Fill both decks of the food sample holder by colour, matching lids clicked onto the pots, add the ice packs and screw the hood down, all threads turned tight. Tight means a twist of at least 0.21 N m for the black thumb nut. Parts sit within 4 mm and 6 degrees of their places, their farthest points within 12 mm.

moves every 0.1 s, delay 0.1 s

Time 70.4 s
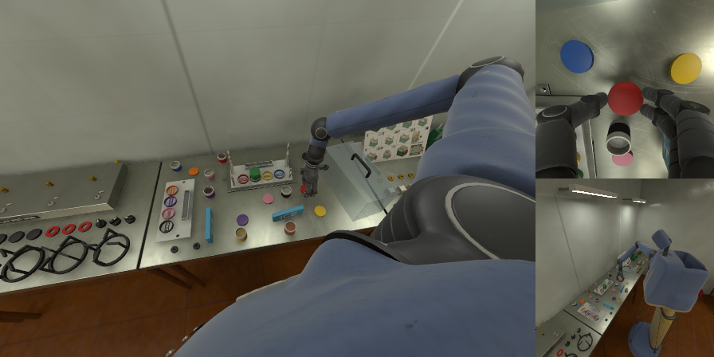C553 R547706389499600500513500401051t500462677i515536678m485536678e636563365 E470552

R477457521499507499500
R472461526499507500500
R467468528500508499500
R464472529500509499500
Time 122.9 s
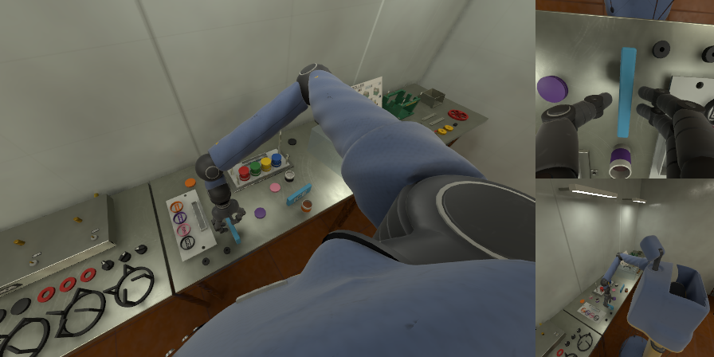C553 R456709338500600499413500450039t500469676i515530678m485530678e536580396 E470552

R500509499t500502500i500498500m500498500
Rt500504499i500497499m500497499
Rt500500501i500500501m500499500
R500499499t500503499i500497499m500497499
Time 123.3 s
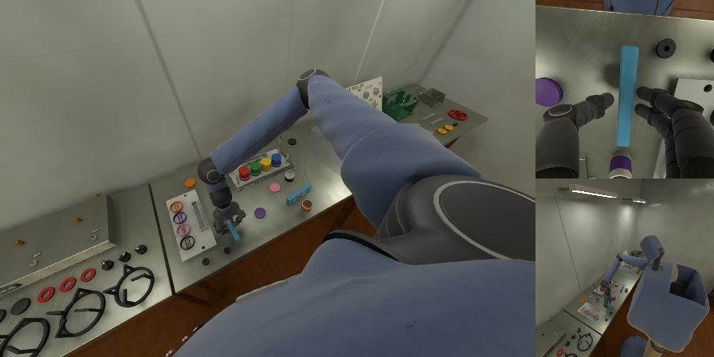C553 R456713338500600500414500450033t500472676i515527678m485527678e536583395 E470552

Rt500499501i500501501m500501501
Ri500501500
hold
Rt500505500i500495500m500495500
R500500498i500495500
Rt500505500i500495500m500494500
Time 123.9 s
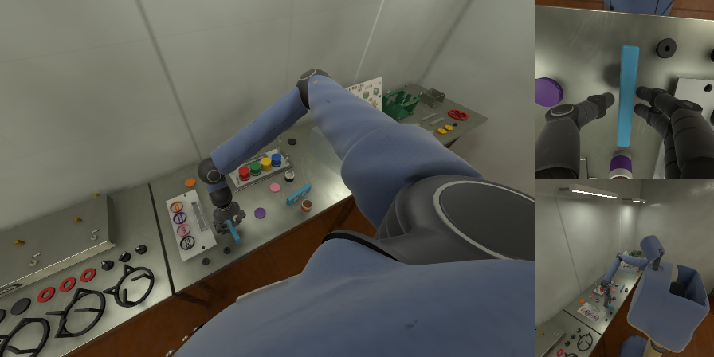C553 R456713338500600500414500450029t500474677i515525678m485525678e536583395 E470552

Rt500505500i500495500m500495500
Rt500505500i500495500m500498500
Rt500505500i500495500m500500499
Rt500503499i500497499m500496499
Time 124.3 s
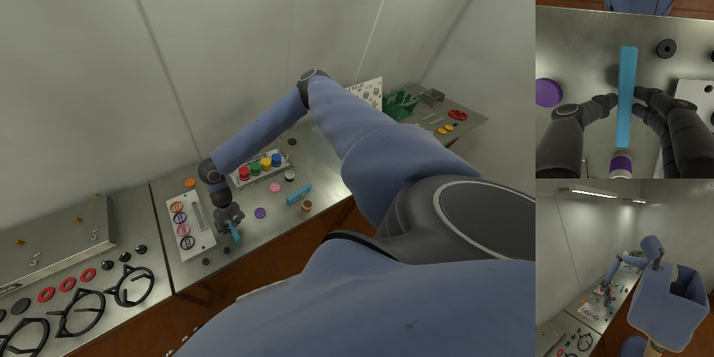C553 R457713338500600500414500450020t500479677i515521678m485521678e536583395 E470552

Rt500510495i500491496m500489496
Rt500518492i500485494m500483494
Rt500520491i500484494m500483494
Ri500484494
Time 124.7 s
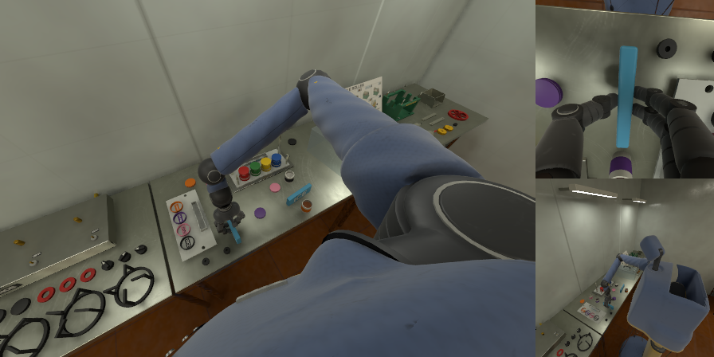C553 R457713338500600500414500450017t500481676i515520678m485520678e536583395 E470552

hold
hold
R500487502500499500500e503489502
R501475508501496500500e506479504
R504469522501491499500e515471506
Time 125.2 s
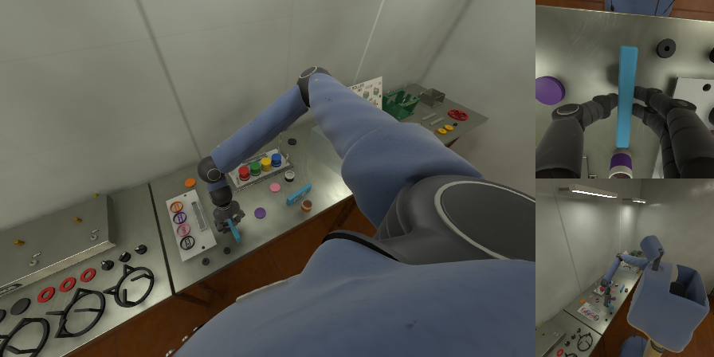C553 R457710339500600500414500449016t500481676i515519678m485519678e536582396 E470552

R507468535501487498500e523469506
R509469545501484498500e528468505
R509473547502483499500e527470503
R509476547502481499500e526472502
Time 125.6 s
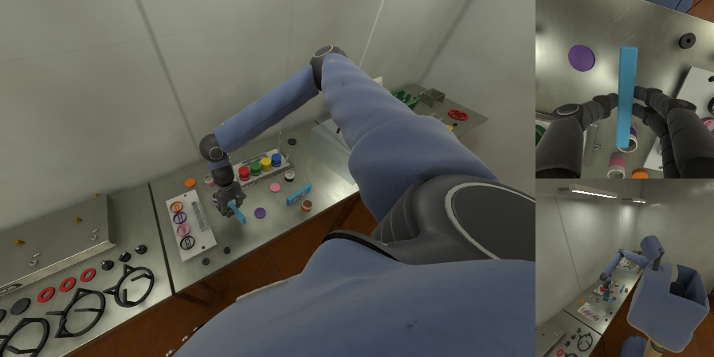C553 R460698355501600501427502432016t500481676i515519678m485519678e544568398 E470552

R509477548503480498500
R510479548503480498500
R510480549503479499500
R511482549503478499500e522482498
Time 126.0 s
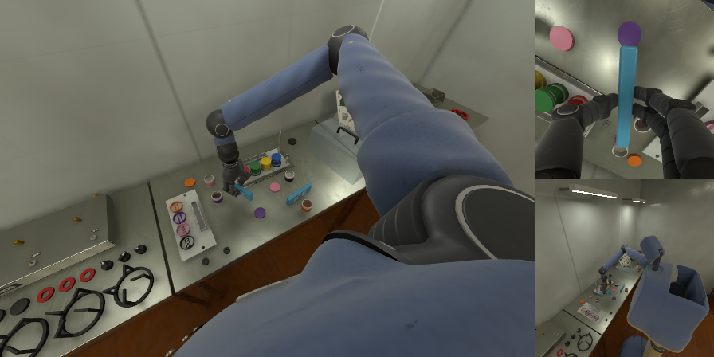C553 R464688377502600505450506413016t500481676i515519678m485519678e554557398 E470552

R511483549504477499500e521482498
R510484550504477500500e522485497
R510485550503477500500e520487497
R511489549503478500500e520492496
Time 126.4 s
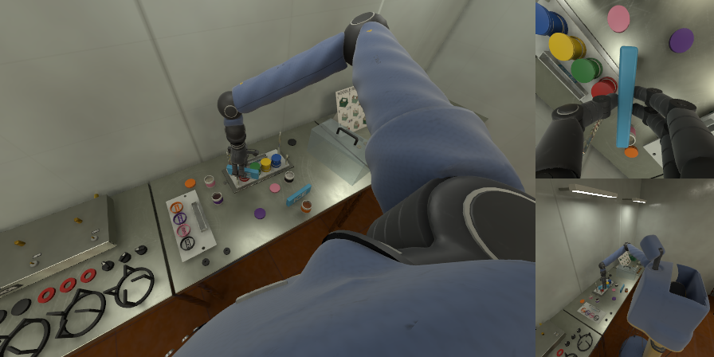C553 R468683397500600509479509403016t500481676i515519678m485519678e564550397 E470552

R510488551504478501500e520490496
R512494551504479501500
R511494552503479501500
R511505551503480501500
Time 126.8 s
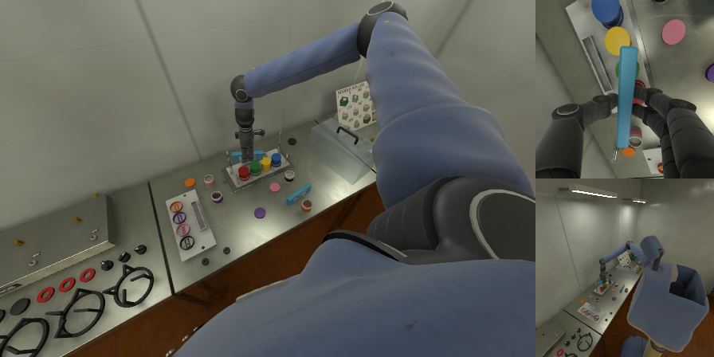C553 R473679422495599513515513402016t500481676i515519678m485519678e572545395 E470552

R510514548503482501500
R509527538503484501500e499514501
R506536527503485501500e495519502
R503534514503489501500e494520502
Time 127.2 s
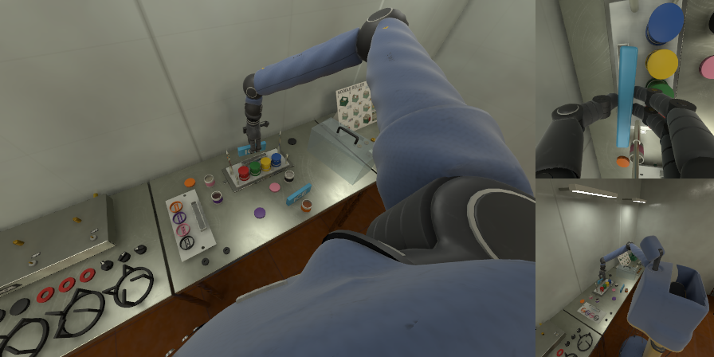C553 R477688442490599513540516410016t500481676i515519678m485519678e574547395 E470552

R501526503502493501500
R500513498
hold
hold
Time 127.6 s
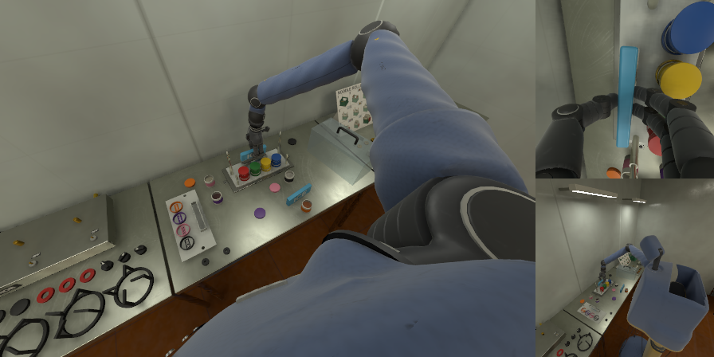C553 R478698445488598514548518414016t500481676i515519678m485519678e572554395 E470552

hold
hold
hold
R500502497
R501506495501500500500
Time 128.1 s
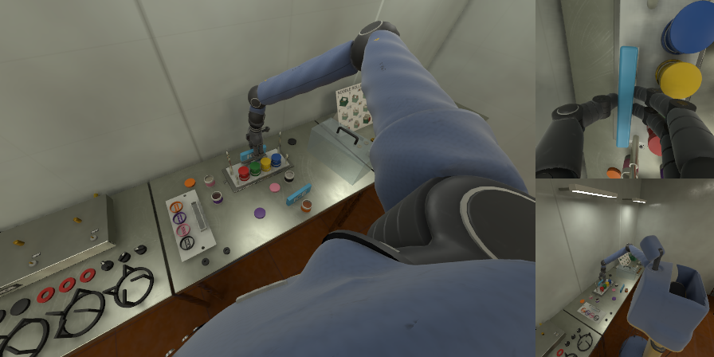C553 R477698445488598514548518414016t500481676i515519678m485519678e572554396 E470552

R501506496
R500505498e500513500
R500503499e501516500
R502501498e504513499
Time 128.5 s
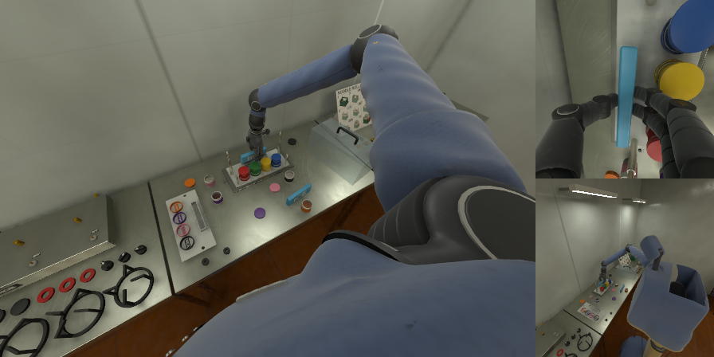C553 R478701444488598515548519414016t500481676i515519678m485519678e573557395 E470552

R504499497e505510499
R504499497500500500500e504506499
R503501498498500499500e495504501
R500502501496500497500
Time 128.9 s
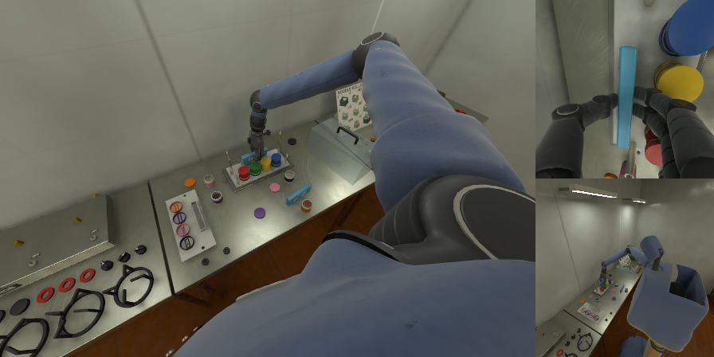C553 R479702443488598515548519414016t500481676i515519678m485520678e575560395 E470552

R497505502494500494500
R495507503492500493500
R495507503492500493500
R496506502493500494500
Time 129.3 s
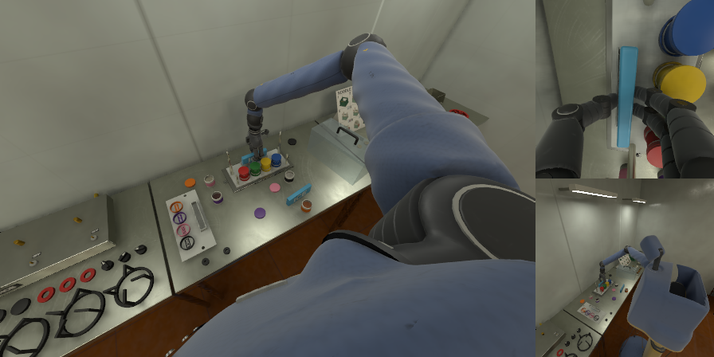C553 R478705445495600506549508413016t500481676i515519678m485520678e565561397 E470552

R497503500496500496500
R498500499498500497500
hold
hold
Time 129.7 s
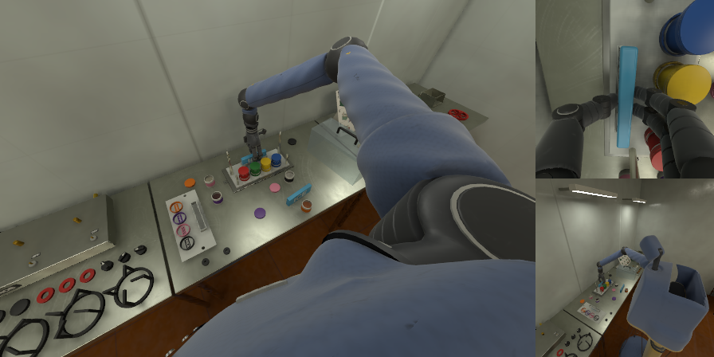C553 R478708445501600499549498413016t500481676i515519678m485520678e556563397 E470552

hold
Rt500510496i500492497m500492497
Rt500499500i500499500m500499500
Rt500498500i500501500m500501500
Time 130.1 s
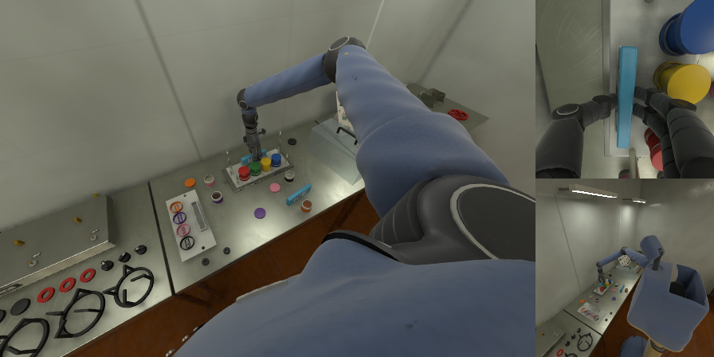C553 R477708445502600499549498413017t500480676i515520678m485520678e555563397 E470552

Rt500498500i500503500m500503500
Rt500497500i500504500m500504500
Rt500496500i500505500m500505500
Rt500496500
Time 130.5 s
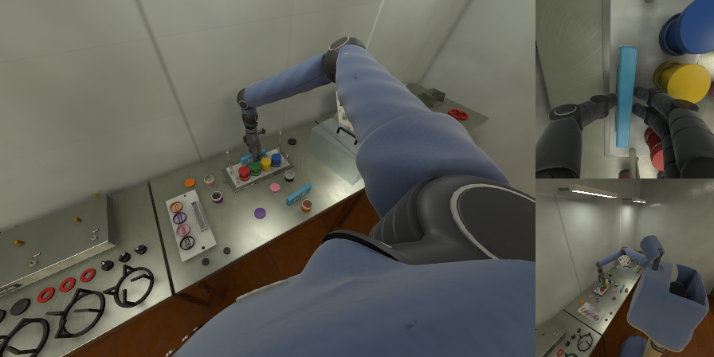C553 R477708446502600499549498413024t500477676i515523678m485523678e555563397 E470552

hold
R500496498t500498500
R500487498
R499476498t500495500i500504500m500504500
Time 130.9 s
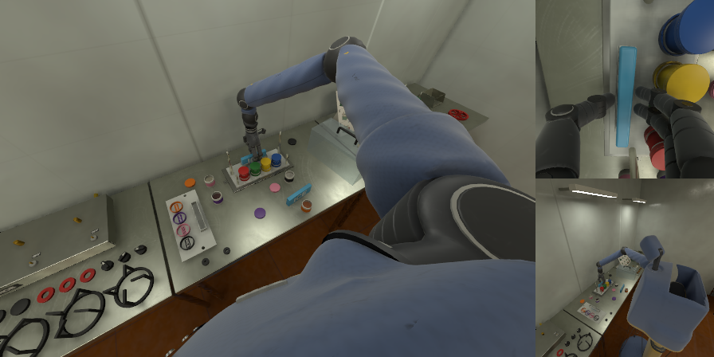C553 R477707445502600499549498413031t500473676i515526678m485526678e555563397 E470552

R498470492500503500500t500491500i500509500m500509500
R498470482500506500500i500508500m500508500
R494476468500510500500e510490500
R488482457499513500500
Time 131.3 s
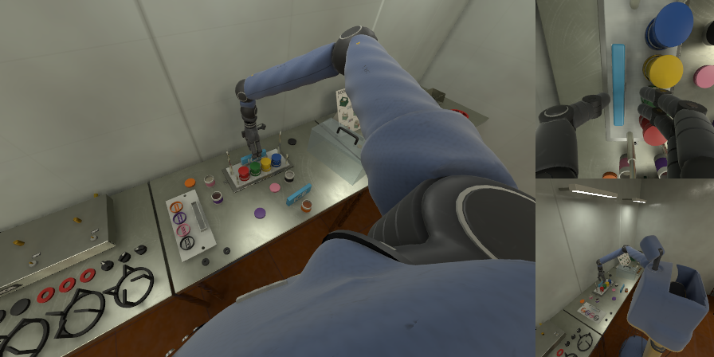C553 R477695440501600500543499410046t500465676i515533678m485534678e560557397 E470552

R483488451499516500500
R482491449499518500500
R479492450500519500500
R477494451500520500500e489505502
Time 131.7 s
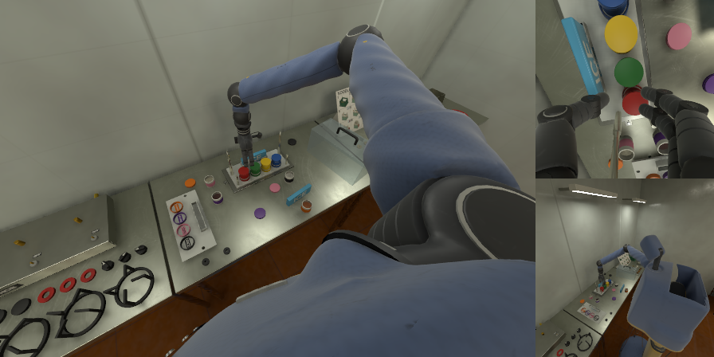C553 R470691420501600499520499402048t500464676i515535678m485535678e564556397 E470552

R475495452499521500500
R473495453499521500500
R471497453499522500500
R471499454500522500500
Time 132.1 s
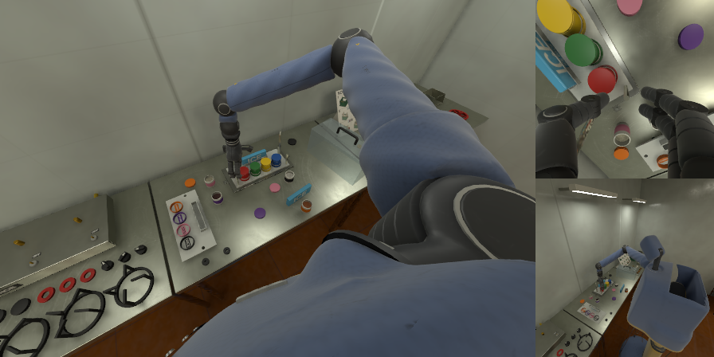C553 R459689400500600499488499401048t500464676i515535678m485535678e558558398 E470552

R470500456500522500500e472510501
R468500456500523500500
R466501457500522500500
R466503458500521500500
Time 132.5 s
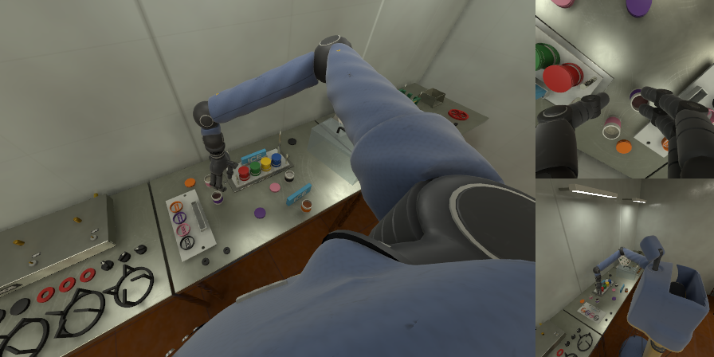C553 R446689381500600500456500410048t500464676i515535678m485535678e546562398 E470552

R464504460499521500500e460515496
R463506462500521500500e459512495
R461509464500519500500e451502493
R462513466500518500500e451503491
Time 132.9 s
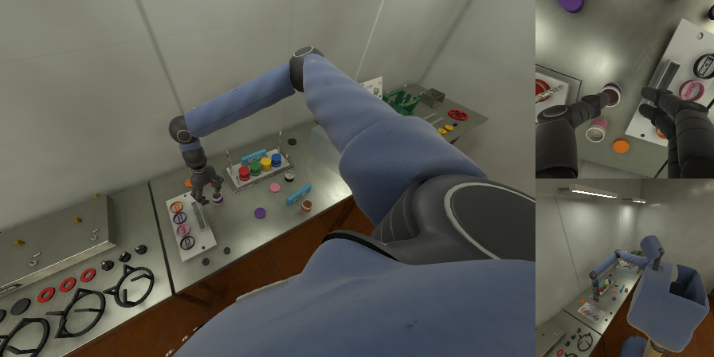C553 R430692364500600500430500428048t500464676i515535678m485535678e528569396 E470552

R464519471500516500500e457515489
R468525476500514501500e468525489
R479525485500510501500
R490520493500506501500
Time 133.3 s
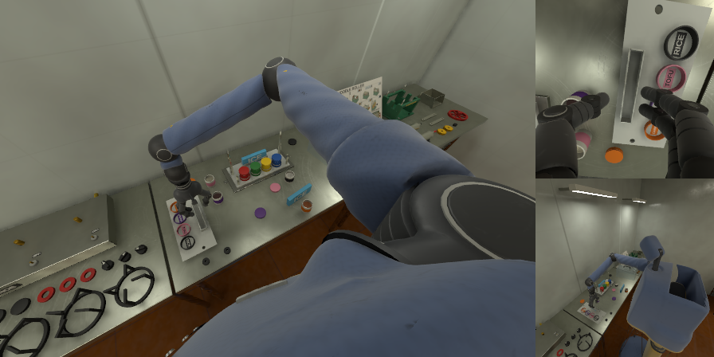C553 R416702353500600499416500446048t500464676i515535678m485535678e509574392 E470552

R497511498501503501500
hold
R500499498500500500500
hold
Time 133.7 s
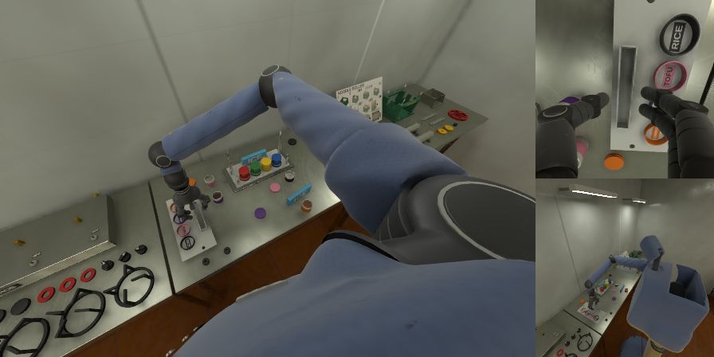C553 R414706352500600500414500450048t500464676i515535678m485535678e506578390 E470552

hold
hold
hold
R501499499
hold
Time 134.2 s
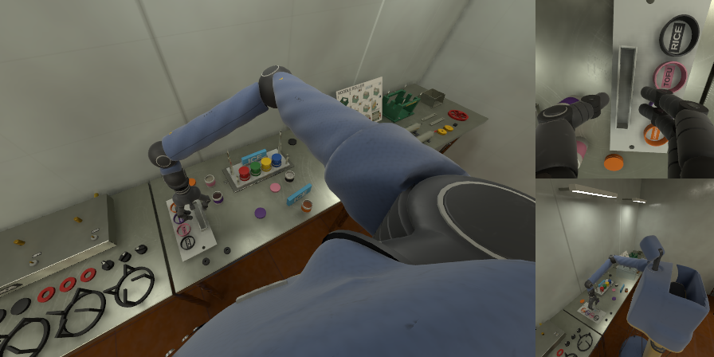C553 R414706352500600500414500450048t500464676i515535678m485535678e506579390 E470552

hold
hold
R500510499
R500520499500501500500t500503500i500497500m500497500
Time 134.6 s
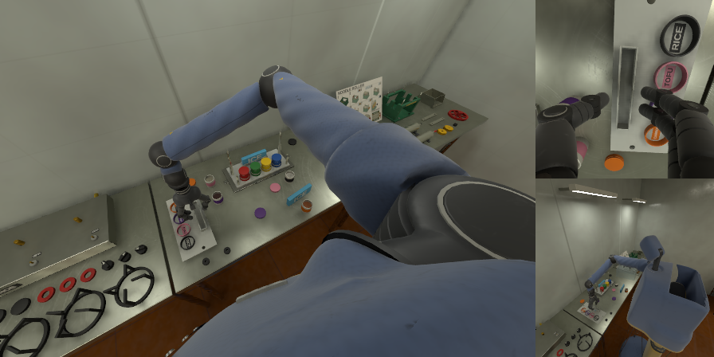C553 R414707352500600500414500450048t500464676i515535678m485535678e506579390 E470552

R501520499t500504499i500496499m500496499
R500513499t500502500i500497500m500497500
R500506499t500505499i500495499m500496499
Rt500511497i500491498m500491498
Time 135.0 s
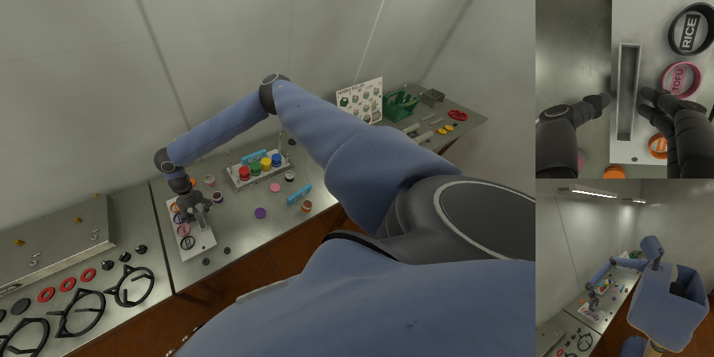C553 R415715353500600499413500450042t500467676i515531678m485531678e506584389 E470552

Rt500500501i500501500m500501500
Rm500503501
Rt500499502i500499501m500500501
Rt500504501m500496501
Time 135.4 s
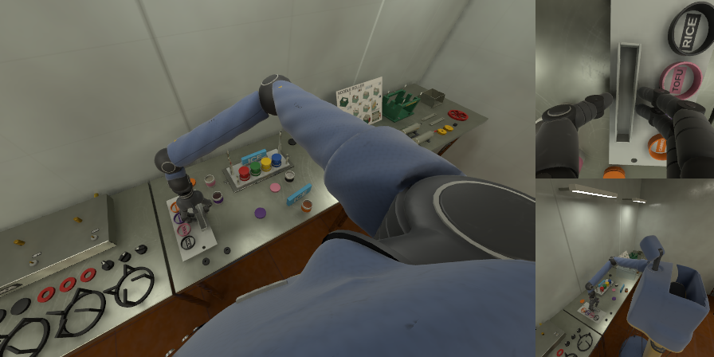C553 R415715353500600499413500450039t500469676i515530678m485530678e506584389 E470552

R500500498t500505500
Rt500505500i500495500m500495500
Rt500505500i500495500m500494500
Rt500502500i500501500m500499500
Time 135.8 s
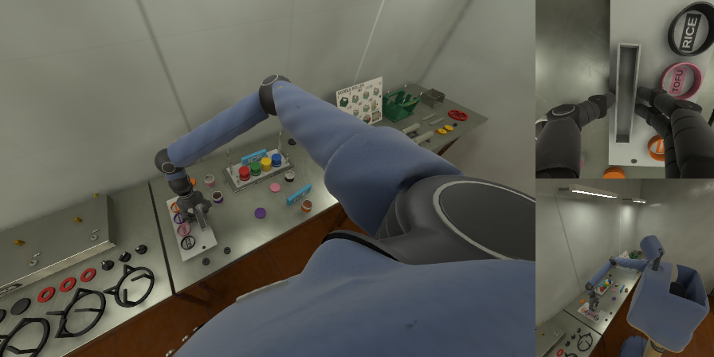C553 R415715352500600499413500450029t500474677i515526678m485526678e506585389 E470552

Rt500510496i500493497m500492497
Rt500522490i500484494m500483493
Rt500531485i500476491m500475490
R499498499
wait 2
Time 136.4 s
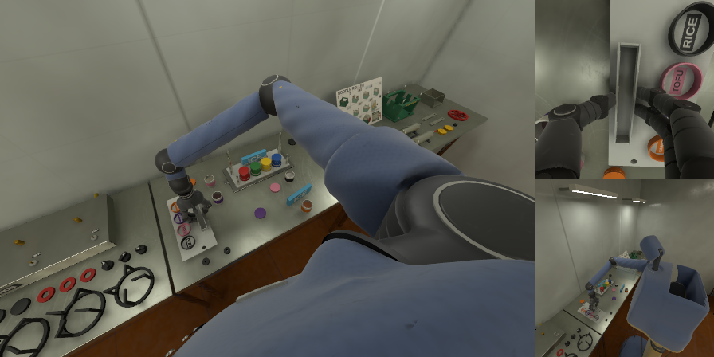C553 R415715352500600499413499450025t500477676i515524677m485524678e506585389 E470552

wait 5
R500489499
R502479500501498500500e502484504
R508472507500495500500
R516467515500492500500
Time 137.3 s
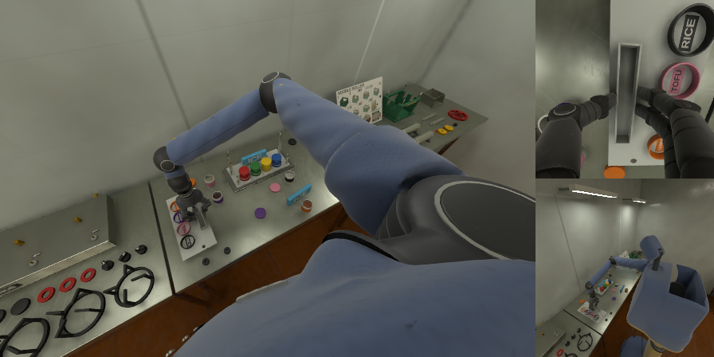C553 R415711353500600500414500449025t500478675i515525678m485525678e507581390 E470552

R524465523500489500500t500528487i500475491m500475490
R529466527500486500500
R532469529499484500500e541473511
R532470530499483500500e540472509
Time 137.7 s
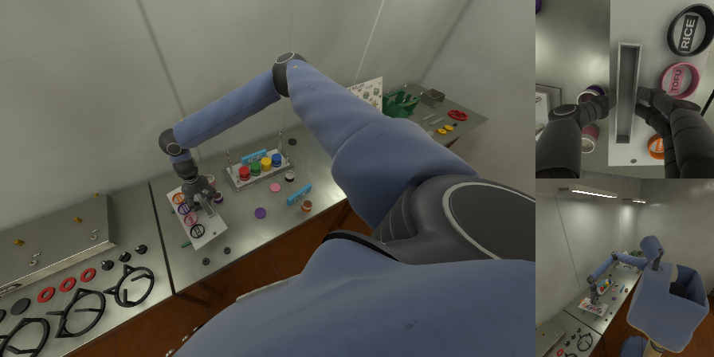C553 R425698362500600501423500436024t500478675i515525678m485525678e519570395 E470552

R531471530500482500500e540472507
R531471529500482500500e539475505
R532472530500481500500e541476504
R533473530499481500500e539477501
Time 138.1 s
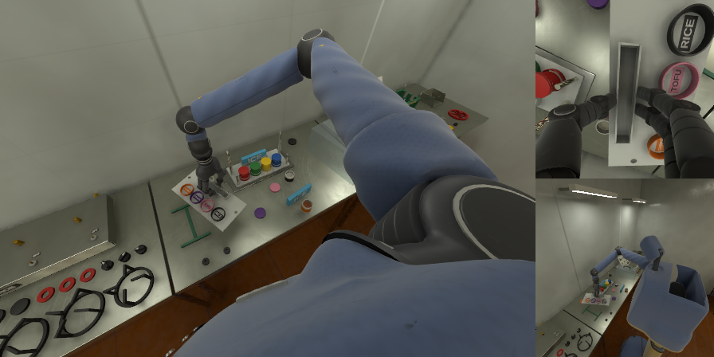C553 R439686376500600500443500418024t500478675i515525678m485525678e535558398 E470552

R533474530499480500500
R533473531500480500500
R533473531500480499500
R533474530500480499500e533481496
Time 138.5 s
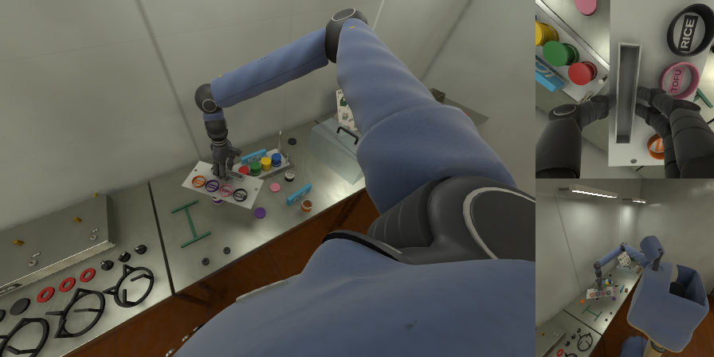C553 R453675390499600500470500405024t500478675i515525678m485525678e553547398 E470552

R533475531500480500500e535482495
R533475531500480500500e534484494
R534475531500480500500e531486493
R534476530499481499500e530485492
